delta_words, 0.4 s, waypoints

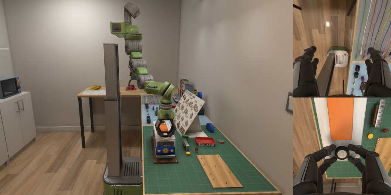R 106 459 1020, 0 100 1, 100 0 3, 29, tips 19 -23 146, 18 22 146, -18 23 146, -18 -23 146. L -135 401 2274, 0 100 0, 100 0 4, 126, tips 18 74 147, 18 -74 147, -18 -74 147, -18 74 147. Base. Camera 1407, 0 24 97, 100 0 0

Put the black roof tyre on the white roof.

R up 4 tipnear 1 open 6t500497500i500504501m500503501r500497501 L right 0 tipaway 0 B500500500
